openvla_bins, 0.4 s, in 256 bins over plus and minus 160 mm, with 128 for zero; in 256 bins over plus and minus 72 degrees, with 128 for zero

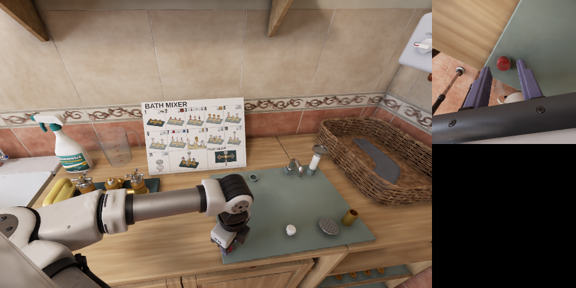R 39 283 538, 0 79 61, 62 -47 62, 37. Base. Head 28 37. Camera 1473, 0 -80 -61

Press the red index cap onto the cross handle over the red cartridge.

128 138 135 128 128 128 85 128 128 128 128 128
